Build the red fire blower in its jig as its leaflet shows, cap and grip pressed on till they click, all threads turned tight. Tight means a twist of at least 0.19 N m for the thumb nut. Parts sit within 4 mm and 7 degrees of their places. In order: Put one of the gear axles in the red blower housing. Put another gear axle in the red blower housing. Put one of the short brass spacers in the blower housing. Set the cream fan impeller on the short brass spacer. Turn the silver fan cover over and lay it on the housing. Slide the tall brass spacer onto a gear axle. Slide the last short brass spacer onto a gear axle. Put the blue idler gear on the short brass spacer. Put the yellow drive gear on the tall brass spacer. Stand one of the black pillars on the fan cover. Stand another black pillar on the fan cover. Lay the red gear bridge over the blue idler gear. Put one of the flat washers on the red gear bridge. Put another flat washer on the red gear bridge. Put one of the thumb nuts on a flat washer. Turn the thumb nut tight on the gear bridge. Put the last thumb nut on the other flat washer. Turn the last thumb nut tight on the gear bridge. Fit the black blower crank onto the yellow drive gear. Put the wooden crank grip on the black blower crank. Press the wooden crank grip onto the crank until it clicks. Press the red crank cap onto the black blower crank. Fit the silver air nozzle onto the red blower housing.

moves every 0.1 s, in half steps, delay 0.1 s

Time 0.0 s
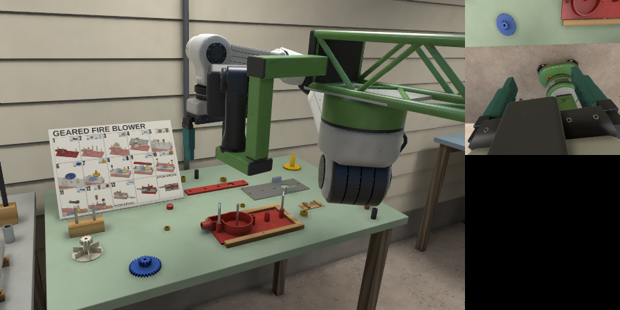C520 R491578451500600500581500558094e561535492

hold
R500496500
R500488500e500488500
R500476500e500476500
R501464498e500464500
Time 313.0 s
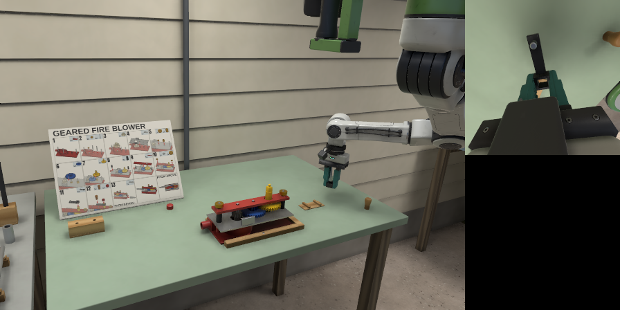C520 R597641556499600500587500450024e663569503

R467484477500462500500
R467484477500462500500
R468486476500462500500
R468484476500460500500e495478519
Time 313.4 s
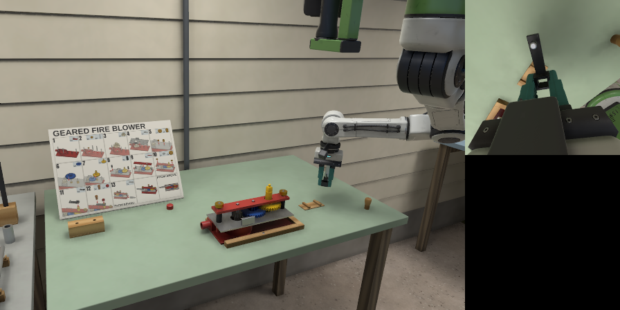C520 R590638551499600500597500476024e661566506

R467484477500460500500
R469484479500462500500
R467484477500462500500
R469484479500462500500
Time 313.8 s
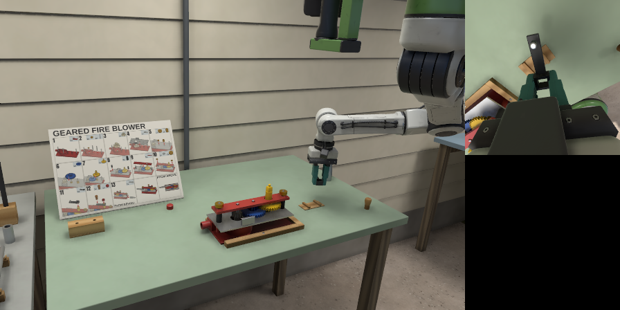C520 R582634546500600500600500508024e659562510

R467484477500462500500
R470484477500462500500
R468484476500460500500e485478523
R467484477499460502500e482476524
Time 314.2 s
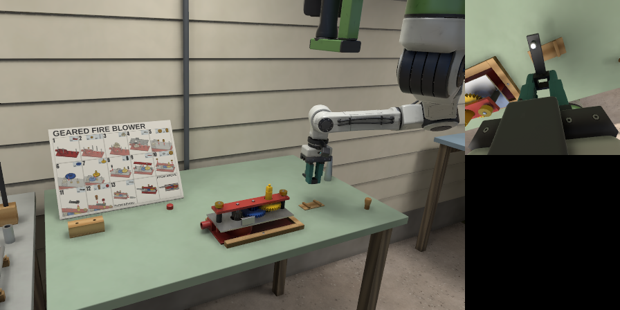C520 R576632541500600500595500532024e656558514

R467484477499462502500
R469484479500462500500
R467484477500462500500
R467484477500462500500
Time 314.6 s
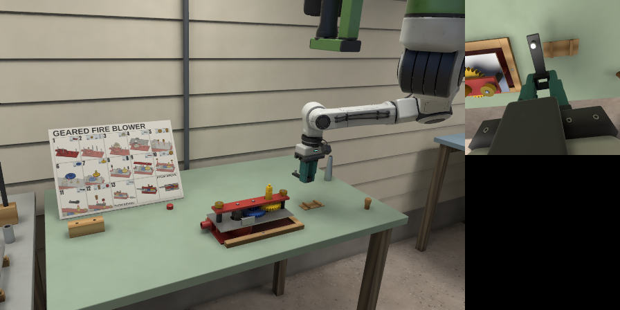C520 R568628536500600500580501561024e652555519

R467484477500462500500
R467484477500460500500
R467484477500460500500
R469484479500462500500e473478522
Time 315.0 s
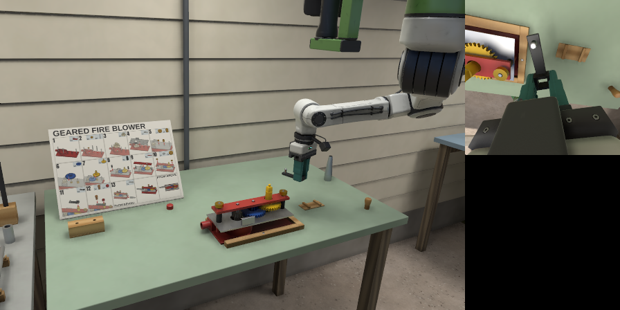C520 R562625532500600500562500579024e646552523

R470484477500462500500e471478521
R468484476500462500500e470480520
R467484477500462500500
R467484477500462500500
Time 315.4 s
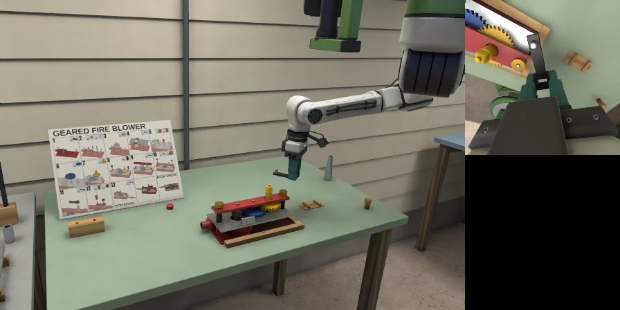C520 R556622527500600500538500593024e639547527

R469484479500460500500
R467484477499460502500
R468484476499462502500
R468484476500462500500
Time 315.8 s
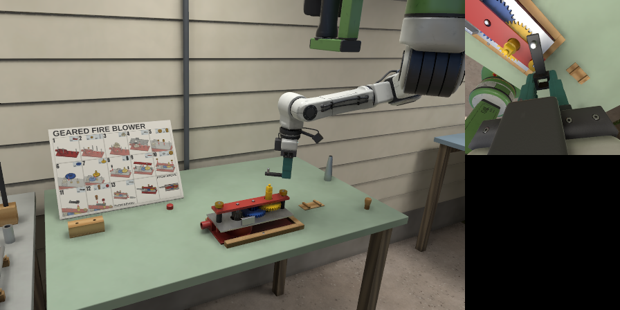C520 R548618522500600499506501600024e632544530

R469484479500462500500
R469484479500462500500e459480514
R467484477500462500500e459478514
R465486476500460500500e460480513
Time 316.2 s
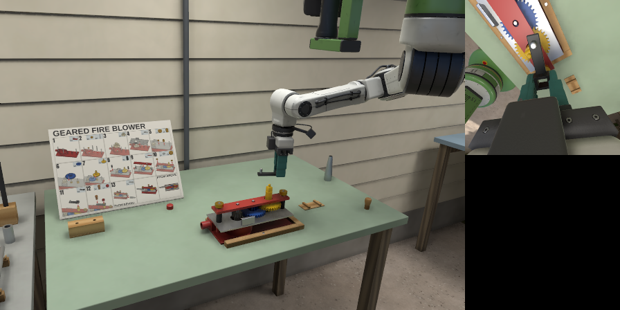C520 R541615517500600499478501598024e624540533

R467492477500462500500
R478502483500470500500
R487510490500478500500
hold
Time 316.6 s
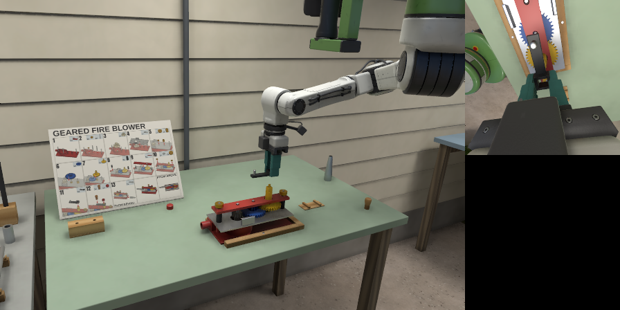C520 R536615513500600500458501591024e618539535

R498502499499496502500
hold
hold
hold
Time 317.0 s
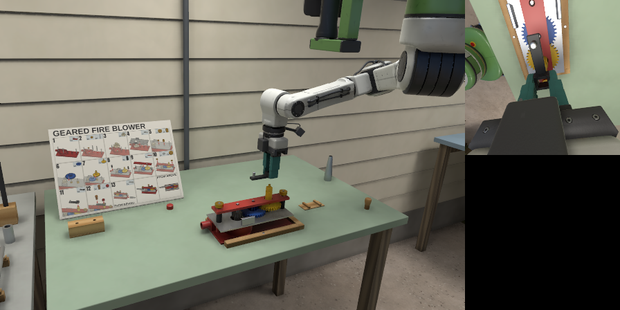C520 R536616513500600499455501589024e618539535

R500504500
R500510500
R500512500
R500510500503500500500
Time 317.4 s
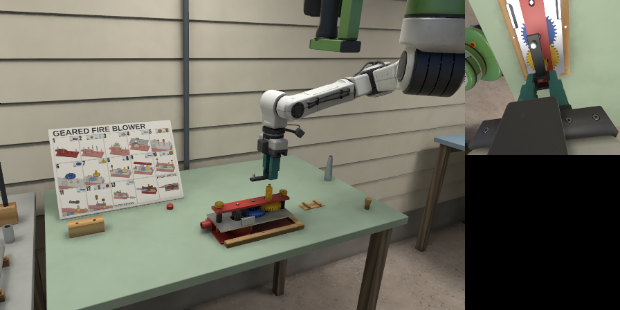C520 R536618513500600499455501589024e618541534

R500510500
R501512498
R500512500
R499510502
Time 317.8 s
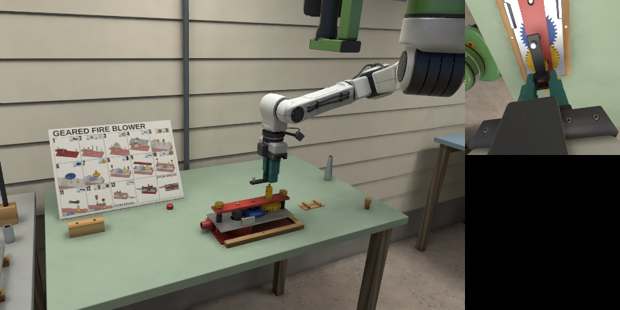C520 R536620513500600500455500589024e617542534

R500510500
R500512500
R500512500
R501512498
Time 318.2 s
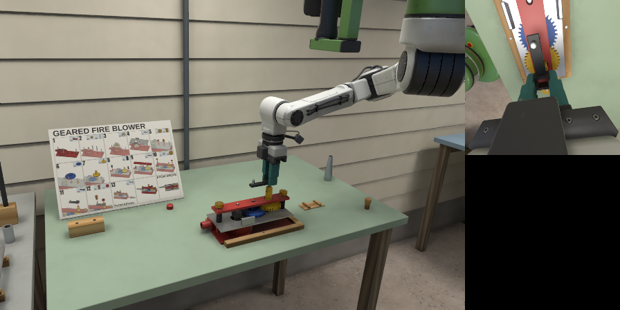C520 R536622513500600500455500589024e617544534

R501510498
R500508500500502500500
R500508500
R500510500
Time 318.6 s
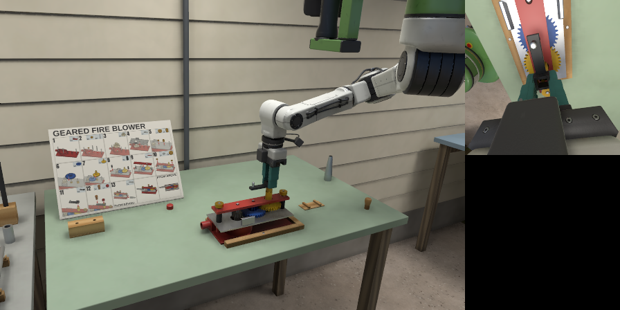C520 R536625513500600500456500590024e617545533

R500510500
R500510500
R500508500
R500508500
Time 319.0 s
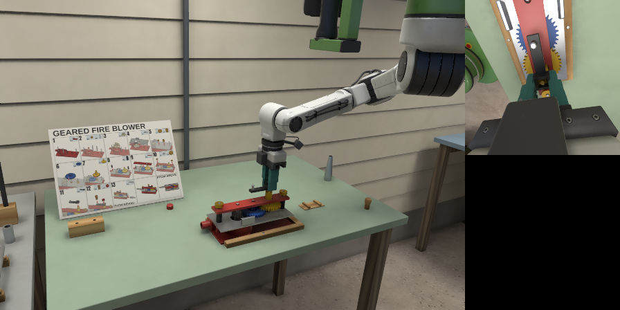C520 R536627513500600500456500590024e617547533

R498508499
R498508499
R500504500
hold
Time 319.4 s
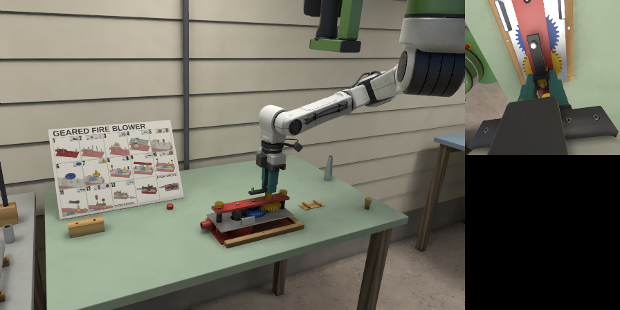C520 R536628513500600500456500590024e616548533

hold
hold
R501500498500500500510
R501500498500500500508
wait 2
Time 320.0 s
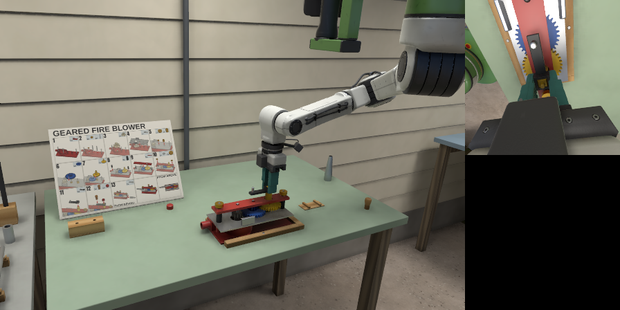C520 R536628513500600500456500590025e617548533

hold
hold
hold
hold
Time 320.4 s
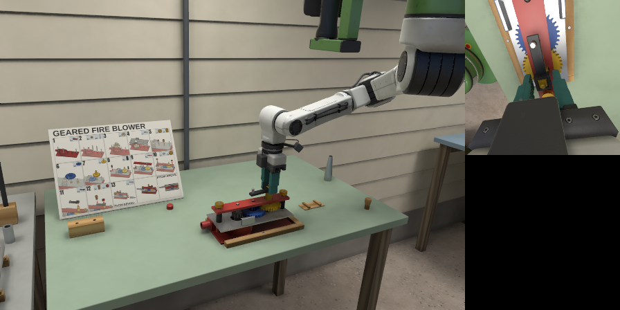C520 R536629513500600500456500590032e617548533

hold
hold
R500484500
R503468502500500500510e505474506
R524460508
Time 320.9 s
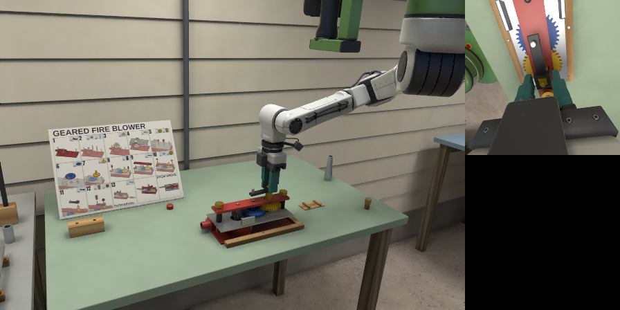C520 R536625513500600500456500590032e617545533

R549466515
R576486525
R593508530
R601520532e598484474
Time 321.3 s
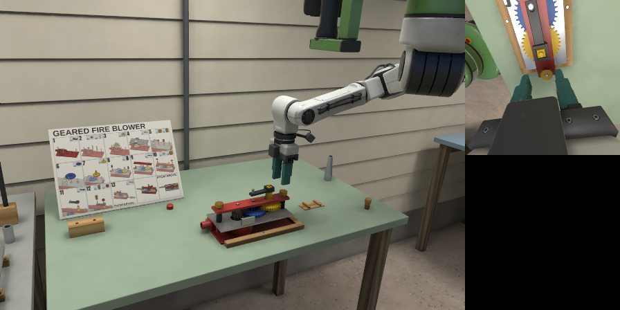C520 R550622518500600500456500590042e632541531

R601522532
R602524535
R601524532
R601522532
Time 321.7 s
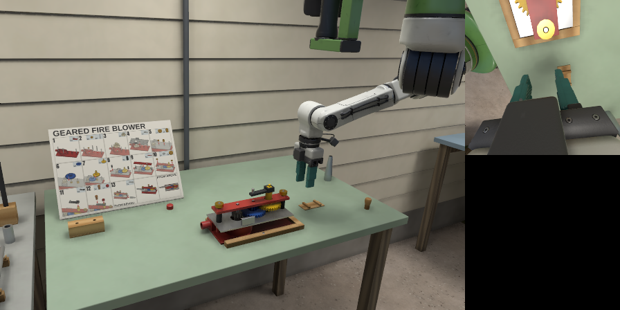C520 R572627525500600500456500590042e652538524

R601522532
R602524535
R600524534e561476456
R600522534
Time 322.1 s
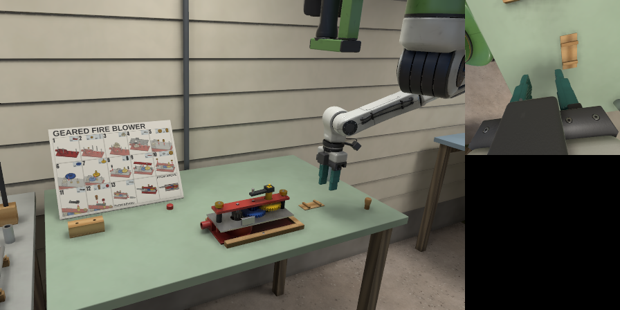C520 R596633533500600500456500590042e667534514

R601522532
R601522532
R600522534
R600524534e540500455
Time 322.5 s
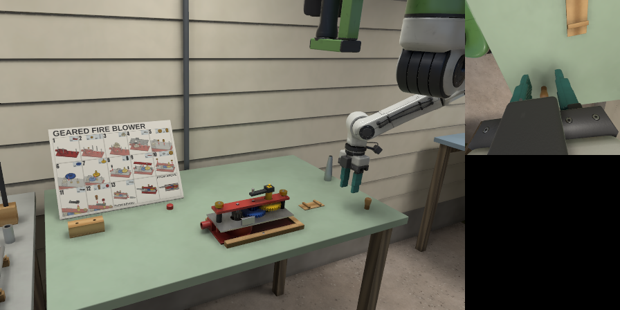C520 R617638540500600500456500590042e677530505

R597526531e536518452
R575528524e525522464
R546530515e514528475
R521520506e507526485
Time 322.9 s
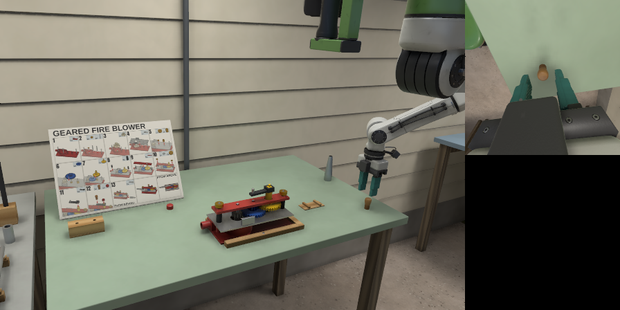C520 R630643545500600500456500590042e682535498

R506506502
hold
hold
hold
R500514500
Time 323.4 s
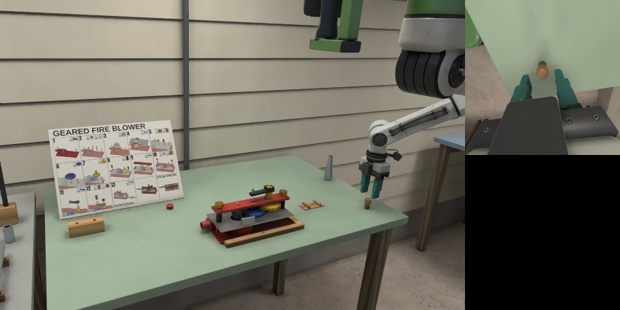C520 R631644545500600500456500590042e683536497

R500528500
R498536499e497542490
R498534499e499552482
R500526500e499540484
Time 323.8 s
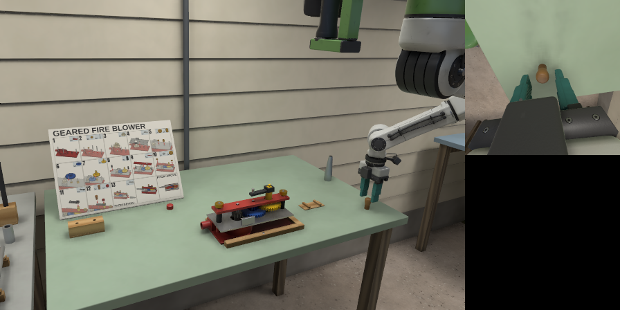C520 R631651545500600500456500590042e682544495

R500514500
R500506500
hold
hold
